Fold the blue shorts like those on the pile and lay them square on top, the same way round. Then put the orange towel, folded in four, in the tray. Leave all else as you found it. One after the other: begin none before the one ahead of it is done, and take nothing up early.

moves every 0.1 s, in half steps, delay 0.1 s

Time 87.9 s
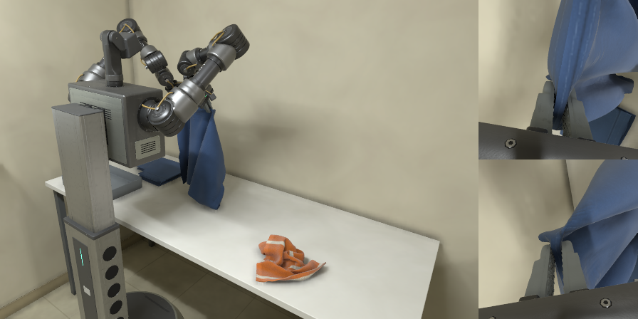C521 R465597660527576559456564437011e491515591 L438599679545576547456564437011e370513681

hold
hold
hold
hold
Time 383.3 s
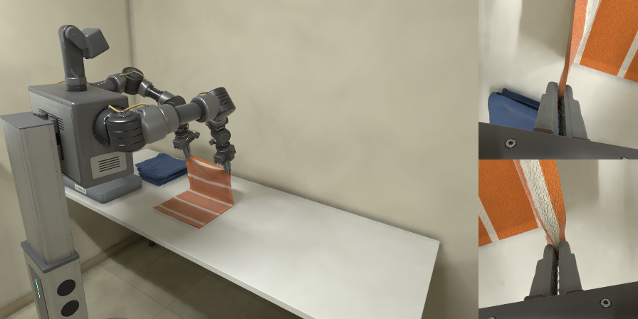C521 R490667635518595526554468578004e480569564 L436663671518595526446532422004e372566662

R481530469 L477534469504500496500
R481530471504500498500 L479534469504500496500
R481530473504500498500 L479532469
R479530471504500496500 L479532467504500498500
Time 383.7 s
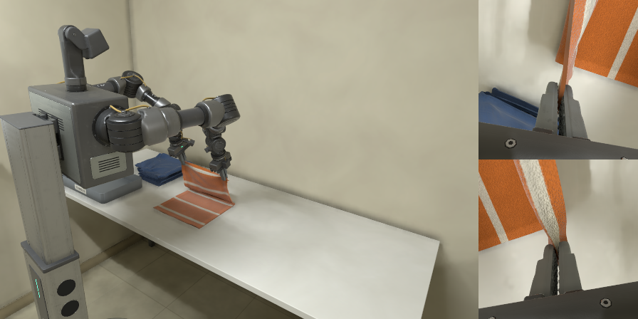C521 R486674629520593529553465577004e485574560 L432670665520593529447536423004e371570663

R481528469504500496500 L477530467504500498500
R481528469504500496500 L479530467504500498500
R481528471504500498500 L479530467504500498500
R479530471504500498500e513530485 L477532467e510520492
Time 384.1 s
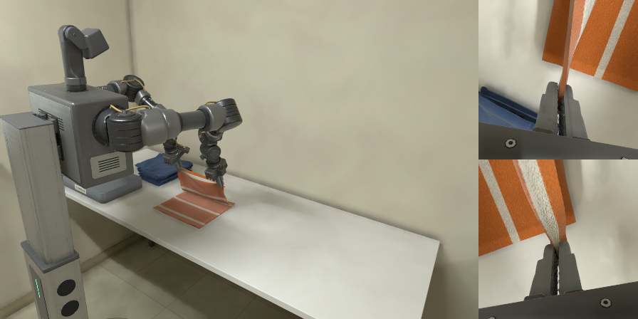C521 R481680623522592532552461576004e487577558 L427677658522592532448539424004e372575663

R479530469504498498500e515540479 L477532469502500498500
R479530469504498498500e515538479 L477532469504500496500
R481528471504500498500 L479532467e502540496
R481528471504500498500 L479532467502500498500e496550498
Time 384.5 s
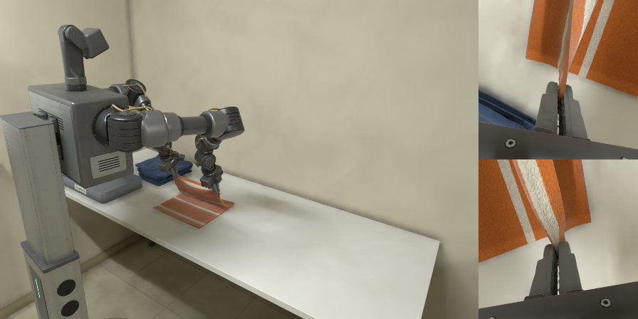C521 R477686617523591534551459575004e490584554 L423684652523591534448541425004e374580662

R479528471502500496500 L477532469502500498500e498548494
R479530471502500496500 L479530469504500498500
R483526473 L481528471
R485524473504500498500 L483526473502500498500
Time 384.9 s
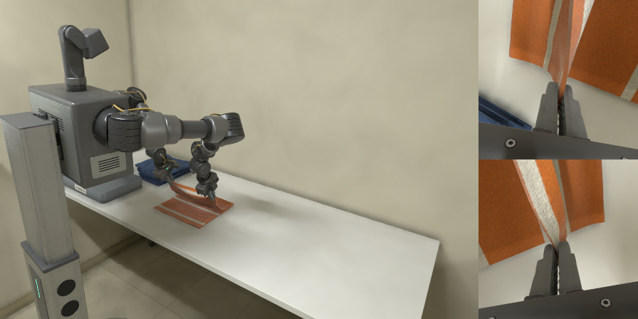C521 R473692612525590536551456574004e490589553 L418690646525590536449544426004e374589661

R489518480 L487520479502500498500
R490514488e504522488 L489516484
R494506494
hold
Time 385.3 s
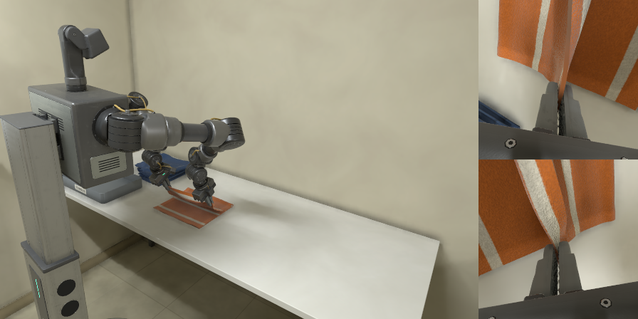C521 R470696607526589537550454573004e491593551 L415695641526589537449545427004e375594659

hold
R500500500
hold
L498500498
R498504496502500498500 L496504496502500498500
R494510492504500498500 L494510492504500498500
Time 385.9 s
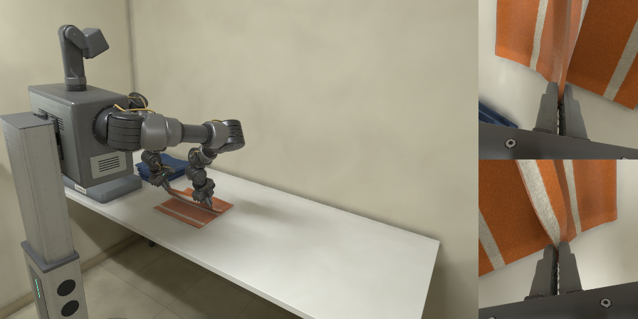C521 R470696607526589537550454573004e491594550 L415695641526589537449545427004e375594659

R490516488506500496500 L491516486506500496500
R489518484506500496500 L489520482506500496500
R487522479508500494500e503538480 L487524477508500494500
R487522477508500494500e505548470 L487526475508500494500
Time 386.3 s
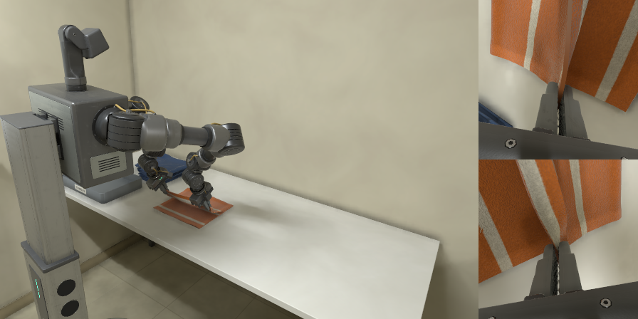C521 R468700604528587541549451572004e491597549 L413699638528587541451549428004e377598656

R487524475508500494500e503544474 L485526475508500494500
R487522477510500494500e501534480 L485524475508500494500
R485522477512500492500e501538476 L483524475510500492500
R485520477512500490500e501542470 L483524475512500492500
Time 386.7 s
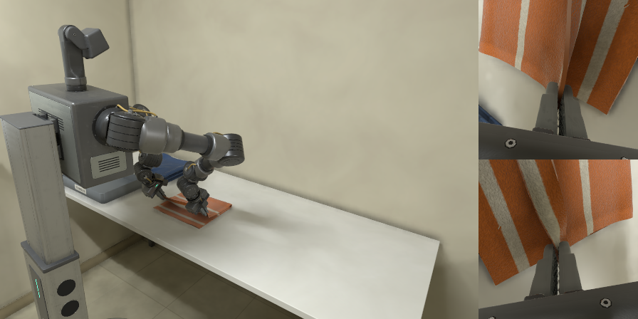C521 R465705600532583546547444568004e491606544 L410704633532583546453556432004e380606651

R487518477512500490500e499532478 L485522475512500492500e528550443
R489514480512500492500e498520488 L487518477512500492500e547528432
R491512486510500494500e498514494 L491514482510500494500e557508428
R492508490506500496500e498508498 L494508490508500496500e553496438
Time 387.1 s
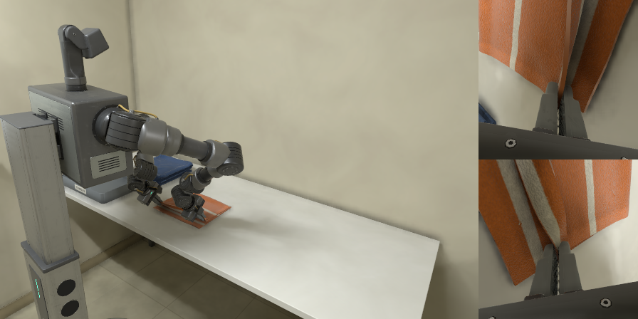C521 R462709595537576553544436563004e491613539 L407708628537577553456564437004e389615636

Re498502502 Le532494463
R498500498
hold
hold
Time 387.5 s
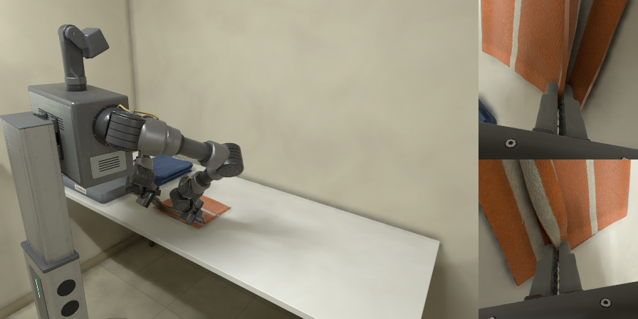C521 R462709594537576554543435562004e491614540 L406709627537575554457566438004e393614631

R500500500502500500510
R500498500500500500509
R500496500500500500523
R500492500
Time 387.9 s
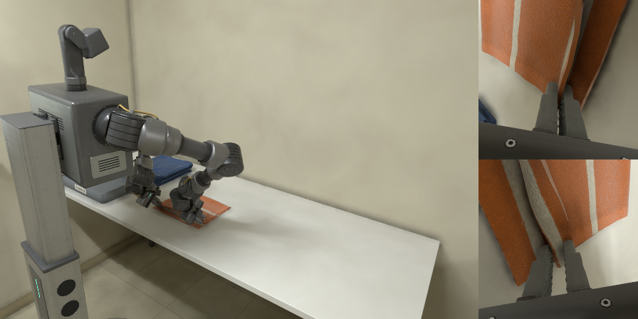C521 R462709594537576554543435562013e491613539 L406709627537575554457566438004e393614631

R500492500500500500526
R500492500
R500494500
R500496500
